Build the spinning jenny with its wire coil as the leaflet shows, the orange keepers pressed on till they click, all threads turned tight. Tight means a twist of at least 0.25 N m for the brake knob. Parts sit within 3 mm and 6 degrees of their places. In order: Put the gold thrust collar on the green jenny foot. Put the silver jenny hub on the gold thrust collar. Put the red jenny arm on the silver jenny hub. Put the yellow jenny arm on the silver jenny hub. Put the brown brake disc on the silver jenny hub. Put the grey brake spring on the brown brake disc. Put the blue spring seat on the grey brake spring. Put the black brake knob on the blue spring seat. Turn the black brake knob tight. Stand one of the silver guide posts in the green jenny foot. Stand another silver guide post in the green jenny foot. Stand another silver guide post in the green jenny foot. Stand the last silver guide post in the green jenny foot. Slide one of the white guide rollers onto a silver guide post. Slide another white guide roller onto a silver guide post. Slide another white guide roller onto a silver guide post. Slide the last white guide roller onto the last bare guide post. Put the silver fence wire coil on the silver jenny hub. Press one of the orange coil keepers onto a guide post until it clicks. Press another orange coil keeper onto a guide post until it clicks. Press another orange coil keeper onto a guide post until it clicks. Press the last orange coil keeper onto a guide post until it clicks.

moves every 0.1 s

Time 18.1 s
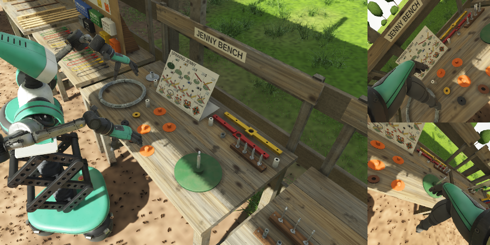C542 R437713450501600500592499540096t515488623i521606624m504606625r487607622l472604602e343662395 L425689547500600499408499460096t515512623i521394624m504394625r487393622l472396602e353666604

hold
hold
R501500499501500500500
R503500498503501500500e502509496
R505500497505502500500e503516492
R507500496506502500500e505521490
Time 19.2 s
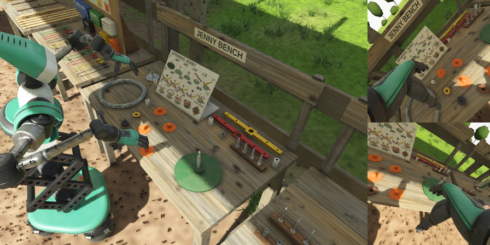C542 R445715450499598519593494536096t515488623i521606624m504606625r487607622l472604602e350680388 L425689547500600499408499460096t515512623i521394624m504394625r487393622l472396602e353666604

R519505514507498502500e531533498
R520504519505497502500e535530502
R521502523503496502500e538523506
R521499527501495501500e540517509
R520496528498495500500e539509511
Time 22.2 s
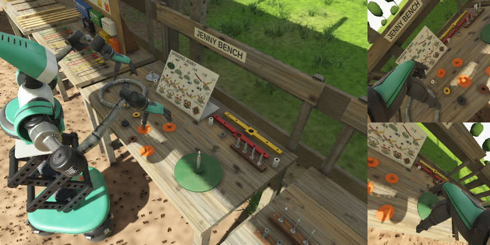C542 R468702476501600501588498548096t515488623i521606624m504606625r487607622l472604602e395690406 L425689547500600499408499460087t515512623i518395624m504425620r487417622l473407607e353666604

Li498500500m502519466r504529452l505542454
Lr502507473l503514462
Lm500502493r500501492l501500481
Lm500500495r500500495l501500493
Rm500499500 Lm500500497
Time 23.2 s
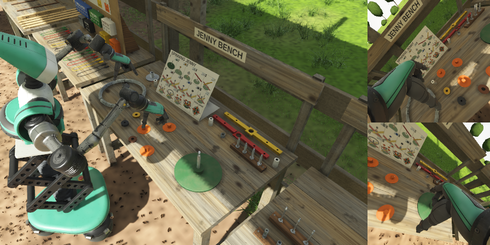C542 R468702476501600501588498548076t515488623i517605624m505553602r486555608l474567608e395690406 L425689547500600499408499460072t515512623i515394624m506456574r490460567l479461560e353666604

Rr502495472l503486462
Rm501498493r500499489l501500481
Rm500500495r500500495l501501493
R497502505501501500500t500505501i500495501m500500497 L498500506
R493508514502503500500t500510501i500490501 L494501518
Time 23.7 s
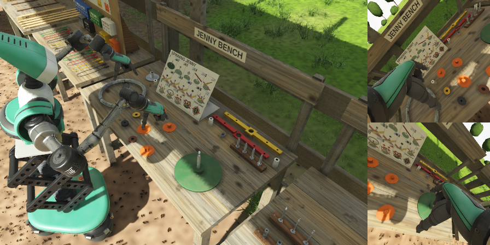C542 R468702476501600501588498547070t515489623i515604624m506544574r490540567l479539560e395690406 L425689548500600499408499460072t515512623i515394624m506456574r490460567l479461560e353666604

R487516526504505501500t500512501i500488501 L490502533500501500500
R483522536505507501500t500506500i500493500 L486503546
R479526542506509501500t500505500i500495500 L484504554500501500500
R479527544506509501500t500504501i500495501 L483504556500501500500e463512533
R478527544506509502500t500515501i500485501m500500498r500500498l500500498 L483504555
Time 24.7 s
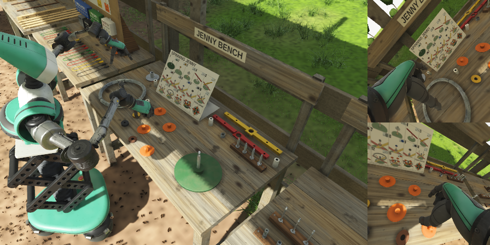C542 R449727517500598522598495520045t515506625i515588625m506543574r490540566l479539559e406694418 L410693598501600500407500464072t515512623i515394624m506456574r490460567l479461560e320680630

R478527543507509502500 L484504555e464510510
R478528543507510501500 L483504555501501500500
R478527544507510501500 L483504555
R478528544507509501500 L483504555500501500500
R479528544507509501500e513515544 L484505555500501500500
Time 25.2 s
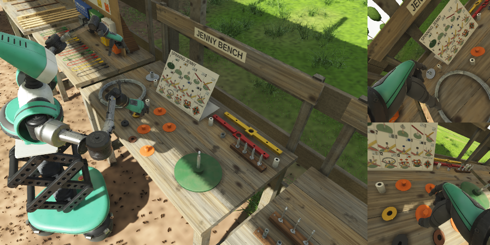C542 R438741539502594533600497503048t515503624i515590625m506543574r490540566l479539560e416700437 L402695626501600500406501465072t515512623i515394624m506456574r490460567l479461560e304686634

R479528543506509501500e510516547 L484504555
R479528543506509501500e507518547 L483504555501501499500
R479531541506509501500e503521546 L483504555
R483531533506507501500e499520537 L484504550500501500500
R490530518 L488503539500501500500
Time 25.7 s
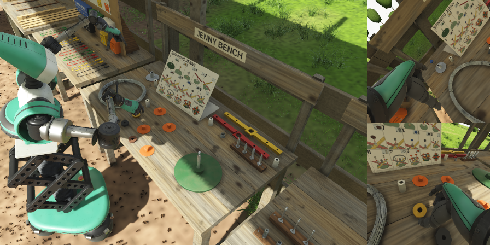C542 R428756561505590542599500488048t515503624i515590625m506543574r490540566l479539560e418709459 L393697654502600500406502467072t515512623i515394624m506456574r490460567l479461560e296689634

R497523506502502500500 L492502525
R500512500 L496500511
R500503499500500500500
hold
hold
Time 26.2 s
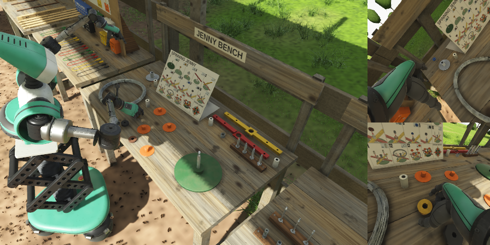C542 R427762562505590543599501487048t515503624i515590625m506543574r490540566l479539560e417713461 L391698660502600500405502468072t515512623i515394624m506456574r490460567l479461560e295689634

R500499500
hold
L500499499
R501498499
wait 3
R499505503t500506500i500493500 L500499500
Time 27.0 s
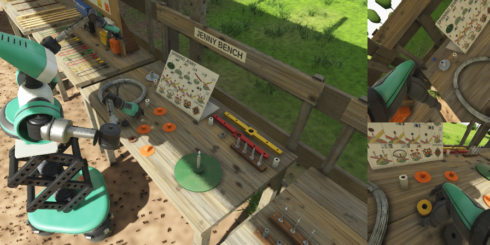C542 R428762562505590543599500487048t515503624i515590625m506543574r490540566l479539560e418713461 L391698660502600501405502468072t515512623i515394624m506456574r490460567l479461560e295689634

R499509505
R499511504t500506500i500494500
R500508501t500504500i500496500
R499505499t501515499i501484499m500500498r500500498l500500498
Rt500502500i500498500m499500500r500500501l501500500
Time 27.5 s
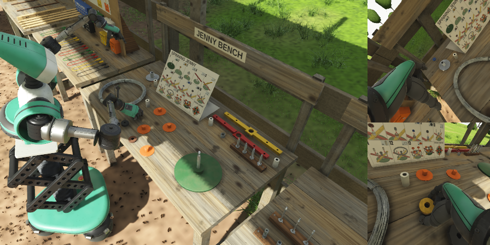C542 R427765563505590544599501487038t516510624i516581625m506543574r490540566l479539560e417715462 L391698660502600500405502468072t515512623i515394624m506456574r490460567l479461560e295689634

Ri499504500m500500501r500500501
R501502500500500500500t498496500i499509500m500500501l500500501 L501500500
Rt498496500i499507500
Rt498496500i499505500
Rt499505500i500494500
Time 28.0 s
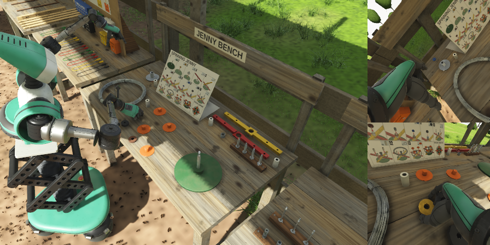C542 R428765563505590544599501487035t516513624i515582625m506543574r490540566l478539560e417715462 L391698660502600501405502468072t515512623i515394624m506456574r490460567l479461560e296689634

R499501500t499511500i500488500
Rt499512500
R500502500t499502500i500499500
Rt500508499i501493499m500500498r500500498l501500498
Rt501516497i502485497m500500497r500500497
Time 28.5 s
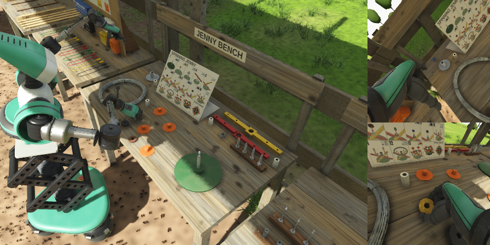C542 R427765563505590544599501487026t516518624i515575625m506544573r490540565l479539559e417715462 L391698660502600501405502468072t515512623i515394624m506456574r490460567l479461560e296689634

Rt501519496i502482496m500500497r500500497l501500497
Rt500523495i502479495m500500497r500500497
R500501500m500500497r500500497l500500498
R500498500m500500497r500500497l500500498
R502491497m500500497r500500497l500500498
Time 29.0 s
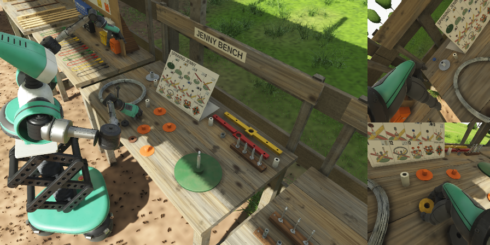C542 R427765563505590544599501487024t515520624i515574625m506544568r490540561l479540555e417715462 L392698660502600500405502468072t515512623i515394624m506456574r490460567l479461560e296689634

R506480493e503488492
R514473483t503522495m500500497r500501497l500501498e504483481
R525475470e502484466
R533480460500500501500m500500497l500501498e498487455
R536482456e494487452
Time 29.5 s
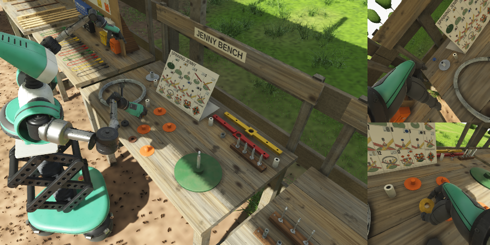C542 R438754550505590544599501487024t515520624i515574625m506544564r490541557l478541552e418708450 L392698660502600500405502468072t515512623i515394624m506456574r490460567l479461560e296689634

R536483456m500501498r499501499l500501498e491487454
R535483457e489488457
R536482457e487489460
R536483457500501500500r500502499e486490463
R537483456e485490467
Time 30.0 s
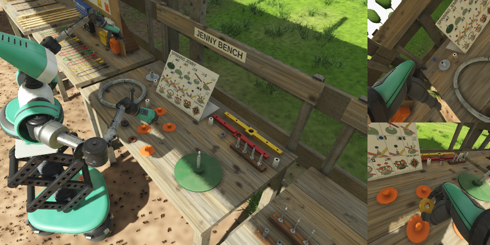C542 R457746529505590544599501487025t515520624i515574625m506545563r490542556l478542551e412703428 L392698660502600500405502468072t515512623i515394624m506456574r490460567l479461560e296689634

R536483456e484491470
R536482456e484492474
R535482457e486493479
R535483457e487494481
R536484457e489495485
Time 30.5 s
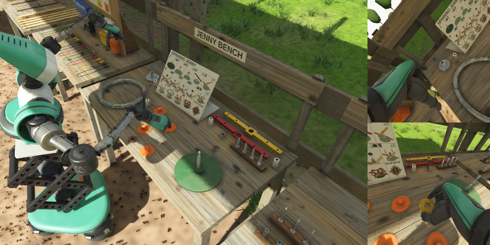C542 R475738507505590543599501486025t515520624i515574625m506545563r490543556l478542551e405699416 L391698660502600500405502468072t515512623i515394624m506456574r490460567l479461560e296689634

R536483457501500500500e490494487
R536483456
R535483456
R536482457
R536482457
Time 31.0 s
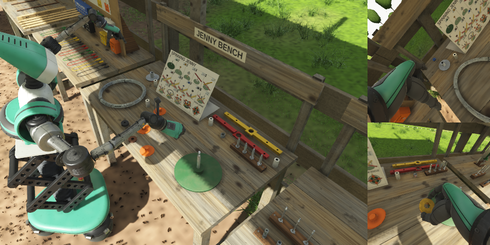C542 R493729485505590544599501487025t515520624i515574625m506545563r490543556l478542551e401697412 L392698660502600501405502468072t515512623i515394624m506456574r490460567l479461560e296689634

R536483457
R535483457
R535483457t504522495
R535483457
R536485457e515492522
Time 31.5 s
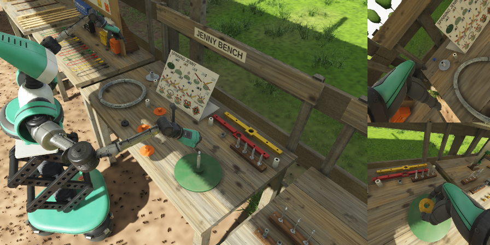C542 R512721463504590544599502487025t517520624i515574625m506545563r490543556l478542551e405696417 L392698660502600501405502468072t515512623i515394624m506456574r490460567l479461560e296689634

R529494465
R517510478
R506517491
R502511497
hold
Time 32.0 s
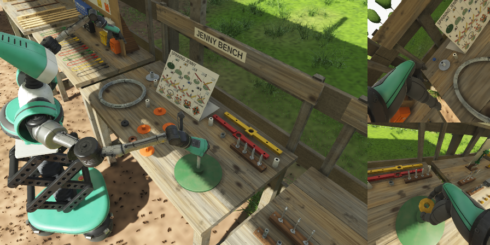C542 R518725455505590544599501487025t517520624i515574625m506545563r490543556l478542551e409695422 L392698660502600501405502468072t515512623i515394624m506456574r490460567l479461560e296689634

hold
hold
hold
R500503501500500498500
R501508502500500497500
R501511501
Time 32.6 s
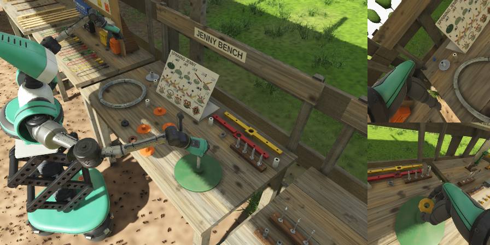C542 R519726455507590544599499486025t517520624i515574625m506545563r490543556l478542551e408696421 L392698660502600500405502468072t515512623i515394624m506456574r490460567l479461560e296689634

R501512501
R500513500t501522495
R499516500
R499517500
R500518500
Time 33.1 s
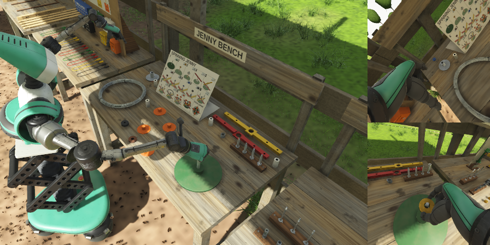C542 R519734456507590544599499486025t516520624i515574625m506545563r490543556l478542551e408699421 L392698660502600500405502468072t515512623i515394624m506456574r490460567l479461560e296689634

R500523500
R500528500
R499531500
R500531500
R500528500
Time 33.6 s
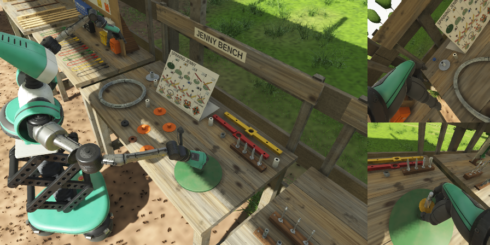C542 R519747456507590544599499486025t516520624i515574625m506545563r490543556l478542551e408704421 L392698660502600500405502468072t515512623i515394624m506456574r490460567l479461560e296689634

R500524500e501506503
R499517500e500503501
R499510500e500502501
R499504500e500501501
hold
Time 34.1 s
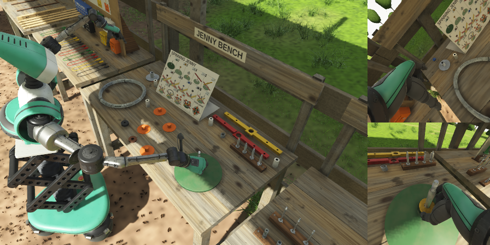C542 R519757456507589544599499486025t516520624i515574625m506545563r490543556l478542551e408706422 L392698660502600501405502468072t515512623i515394624m506456574r490460567l479461560e296689634

hold
R500500500
hold
Rt501511498i501489498 L505504501499499499500t500495501i500505501
Rt499500500i500499500 L514511503498496498500t500489502i500510502
R500499500t500499500i500501500 L525520505496492497500t500489501i500512501
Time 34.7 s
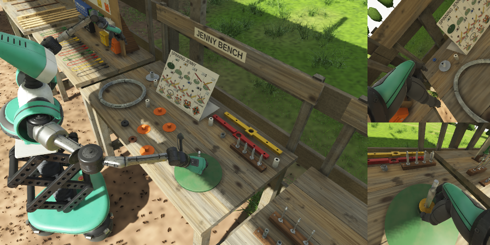C542 R519757456507590544599499486027t516519625i515575625m506545563r490543556l478542551e408706423 L395701661503600499407503464060t515505625i515402625m506456574r490460567l479461560e297689634

Rt500498500i500501500 L535528507495489496500t500489500i500506500
R500499500t500498500i500502500 L540532509494487496500t500497500i500504500
R500497500t500498500i500502500 L542534509494486495500t500497500i500503500
R500490500t499492500i500508500m500499504r500498504l500499503 L542534509494486495500t500492501i500510501m500500499r500500499l500500499e527505498
R500479500t499491500i500508500m500498507r500499503 L542534508494486494500t500499500i500502500m500500499l501500500e528505497
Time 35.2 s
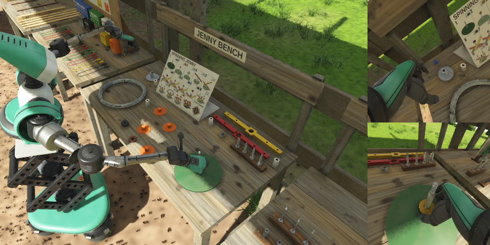C542 R519754456507589544599499486035t515513625i515582625m506544565r490542558l478541552e408706422 L416717665512599489417504444044t515494625i515413626m506456574r490460566l479461559e309692634

R498467500500499500500m500499509r500498507l501498506 L542533509494486494500t500493500i500507500l501500500e531507495
R496456500499498500500l501499503 L542533509494486495500t500502499i500497499m500500501l500500501e534508492
R493449501498497500500m500501504r500500504l500500502 L541534509494487495500m500500501
R488447502496494499500m500501502r500500502l500500502 L540535508494487495500
R482448502494491499500i500501500m500500502r500500502 L535540507495488495500
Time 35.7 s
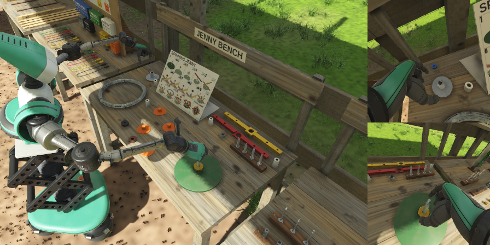C542 R515731456506591540600497492042t515507625i515585625m506544573r490541564l478540557e407699419 L437735669523595481433502426047t515496624i515411625m506456574r490460566l479461560e328696630

R476451503492489499500 L528544505496490496500
R472456504491487499500r500500501l500500502 L518543504498494497500
R469461504490485498500 L509536502499497498500
R468466504489485498500l501500501 L502524501
R468469504489485499500e491489490 L500511500
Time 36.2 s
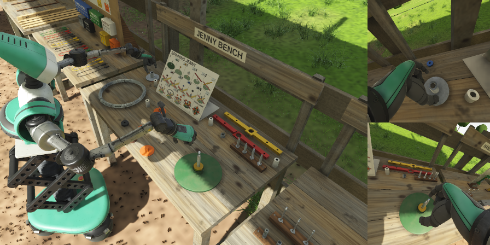C542 R501711457502597524599494516042t515507625i515586625m506543574r490541565l479539559e402693412 L444752670528594480438502421047t515496624i515411625m506456574r490460566l479461560e337704625

R468470505489485499500
R468471505489484499500
R468471505489484499500
R468472504490485499500
R472481504491487499500
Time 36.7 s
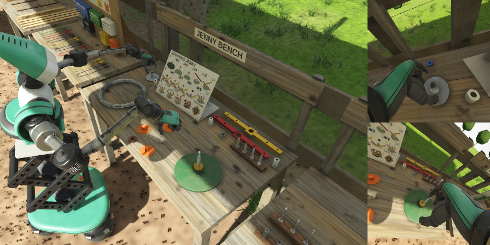C542 R484697458501600506591496541042t515507625i515586625m506543574r490541565l479539559e398689408 L444752670528594480438502421047t515496624i515411625m506456574r490460566l479461560e337704625

R479496503493490499500
R488506502496494500500
R495506500 L500500500
hold
hold
hold
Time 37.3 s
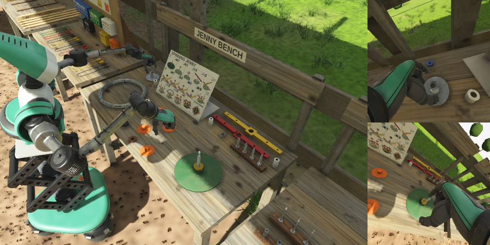C542 R480698459502600501588498548042t515507625i515586625m506543574r490541565l479539559e396690406 L444752670528594480438502421047t515496624i515411625m506456574r490460566l479461560e337704625

hold
L500508498t500494500i500507500e502499500
L500517497500499500500t500488500i500513500
L500518498t500488500i500514500
L499514499t500489500i500512500
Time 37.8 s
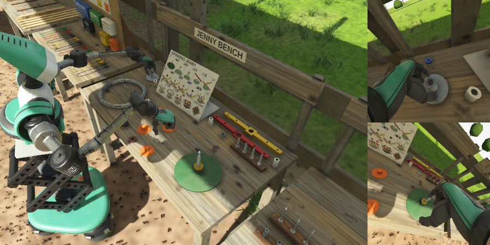C542 R480698459501600501588498548042t515507625i515586625m506543574r490541565l479539559e396689406 L444758669528594480439502421029t515485624i515424625m506456574r490460566l479461560e337705625

L500506500t500491500i500511500
Lt500492500i500511500
Lt500491500i500511500
Lt500490500i500499500
Lt500501500i500502499
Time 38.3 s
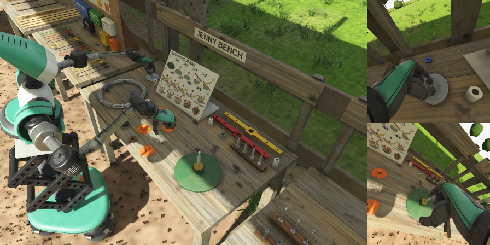C542 R480698459501600501588498548042t515507625i515586625m506543574r490541565l479539559e396689406 L444759669528594480439502421013t515473625i515433626m506456574r490460566l479461560e338706625

Lt500496498i501510497m500500498r500500499l500500499
Lt501489496i502518495m500500497r500500497l501500497
Lt501482494i503522493m500500497
L499498500t502482495m500500497r500500497l501499497
L499494499t502481494m500500497r500500497l501500497
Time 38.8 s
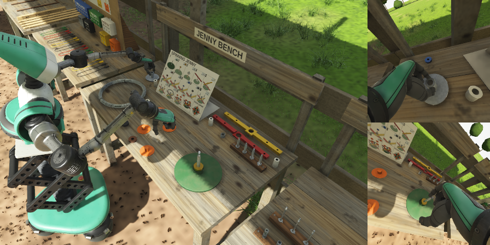C542 R480698459501600501588498548042t515507625i515586625m506543574r490541565l479539559e396689406 L444759669528594480439502421012t515473624i515436625m506456571r490460562l479460556e337706625

L499483499m500500497l500500498
L500469496500500500500t502480494i503520493m500500497r500500497l500500498
L500454486m500500497l500500498
R498499499 L498449472m500500497r500499497l500499498
L496458458500499500500
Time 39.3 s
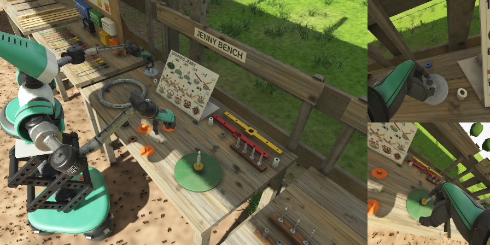C542 R480698459501600501588498548042t515507625i515586625m506543574r490541565l479539559e396689406 L443743662528594481439502421012t514473624i515436625m507456566r490460558l479460553e333701627

L495473448500498500500m500500497l500499498e482488508
L496488442t504480494r499499499e486492506
L496493441499499500500e490495504
L496496440499499500500m500499499r500499499l500499499e496498502
L496495440e500498500
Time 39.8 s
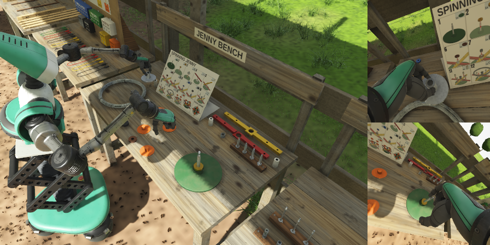C542 R480698459501600501588498548042t515507625i515586625m506543574r490541565l479539559e396690406 L441738633529594482442502419012t515473624i515436625m507455563r490459557l478459551e327697630

L496495440500499500500e504498498
L496496442500499500500r500498499e509498496
L496496452e510498496
L497497464499499500500e509498496
L498497481
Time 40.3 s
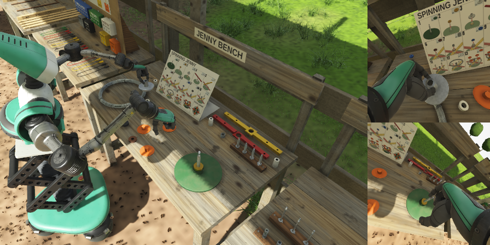C542 R480698459501600501588498548042t515507625i515586625m506543574r490541565l479539559e396689406 L440738609529594482444502417012t515473624i515436625m507455563r490457556l478458551e331697629

hold
hold
L499497500
hold
B501499499
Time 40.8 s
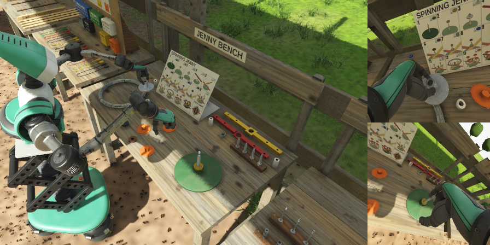C542 R480698459501600501588498548042t515507625i515586625m506543574r490541565l479539559e396689406 L440738609529594482443501418012t515473624i515436625m507455563r490457556l478458551e331697628

B504498494
B509495488
B515492481
B520488475
B524486469
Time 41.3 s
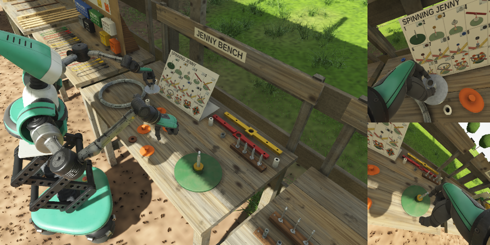C542 R485698448502600501591498542042t515507625i515586625m506543574r490541565l479539559e397689402 L453738600528594480439501421012t515473624i515436625m507455563r490457556l478458551e343697626

B528484464
B531482459
B534479455
B536477452
B539476449
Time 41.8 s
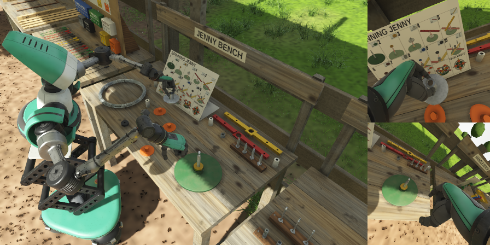C542 R493698419502600500596498528042t515507625i515586625m506543574r490541565l479539559e400689387 L486738574524594476427501431012t515473624i515436625m507455563r490457556l478458551e379697617

B540476447
B541476446
B540475447
B540475448
B539476449
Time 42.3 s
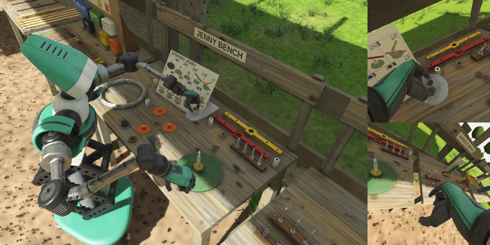C542 R498698382502600500600498510042t515507625i515586625m506543574r490541565l479539559e400689368 L519738535519594472416501446012t515473624i515436625m507455563r490457556l478458551e423697598

B537478451
B534479454
B531481459
B528484464
B524487469
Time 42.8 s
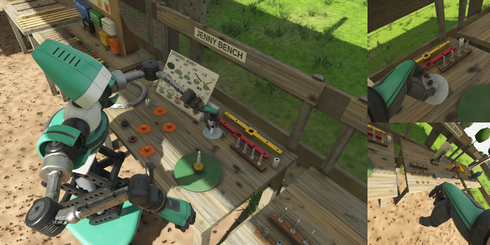C542 R496699352502600500600498495042t515507625i515586625m506543574r490541565l479539559e397689352 L540738500515594469409501459012t515473624i515436625m507455563r490457556l478458551e455697576

B520489474
B515491480
B510494487
hold
hold
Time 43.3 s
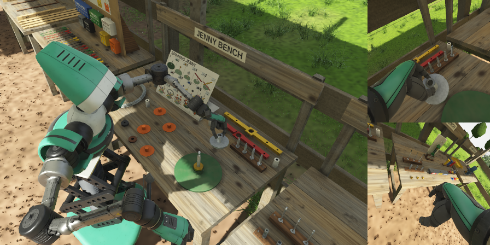C542 R495699341502600500599498490042t515507625i515586625m506543574r490541565l479539559e395689346 L546738487513594469407501464012t515473624i515436625m507455563r490457556l478458551e467697565

hold
L497484500
L495471495
L488460484
L478460475
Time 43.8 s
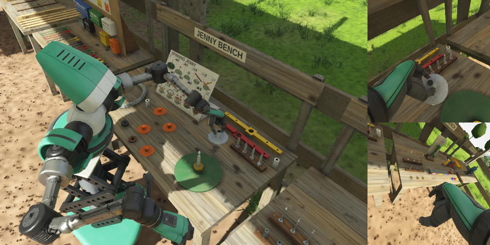C542 R495698342502600500599498490042t515507625i515586625m506543574r490541565l479539559e395689346 L543728485514594468407501464012t515473624i515436625m507455563r490457556l478458551e468694565

L470464466500499500500e509485482
L467472462e510485478
L465477459500499500500e510485476
L466478459e510486473
L465479459e510488469
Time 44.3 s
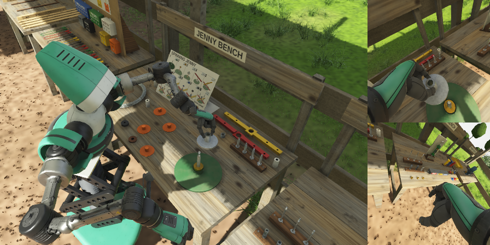C542 R495698342502600500599498490042t515507625i515586625m506543574r490541565l479539559e395689346 L527715465514594469407502462012t515473624i515436625m507455563r490457556l478458551e473687554

L467484462500499500500e508488470
L476499474
L488512488
L497514497
hold
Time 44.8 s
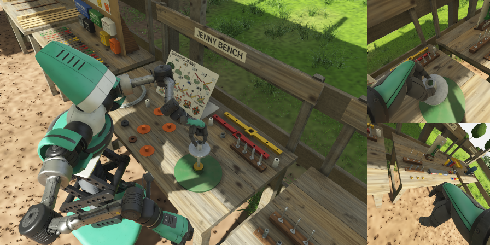C542 R495698342502600500599498490042t515507625i515586625m506543574r490541565l479539559e395689346 L519718455514594469408502462012t515473624i515436625m507455563r490457556l478458551e475686545

hold
hold
hold
hold
L499503501499500499500
